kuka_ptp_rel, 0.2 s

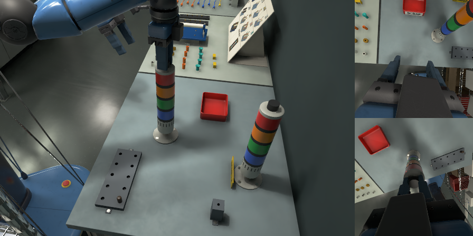R joints -26 50 58 0 -108 41, 634 53 1115, 0 0 -100, -26 -96 0, 25. L joints 6 -4 128 8 -96 -13, 478 228 1063, 47 -8 -88, -17 -98 0, 68. Torso joints 815. Base. Camera 715 -572 1503, -5 72 -69, 100 9 2

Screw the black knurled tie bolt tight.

R: PTP_REL {A1 0.00, A2 -0.02, A3 0.03, A4 -0.02, A5 0.01, A6 22.54}
R: GRIP(0.0)
